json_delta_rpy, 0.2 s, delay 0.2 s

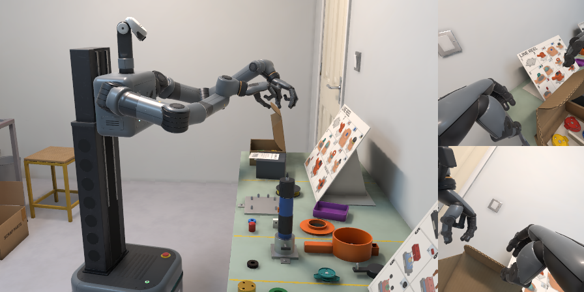R 653 124 262, 58 31 -75, 76 13 64, 34, tips 17 21 124, 26 72 125, 6 71 124, -13 40 67. L 689 289 219, 7 -36 -93, -98 15 -13, 33, tips 16 -22 123, 26 -72 125, 6 -72 125, -13 -40 66. Base. Camera 866 -1695 582, -23 93 -27, 97 24 0

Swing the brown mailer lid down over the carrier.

{"right": {"position": {"x": 13.1, "y": -32.7, "z": -0.6}, "rotation": {"roll": -0.2, "pitch": 6.1, "yaw": 4.0}, "grip": 0.36}}
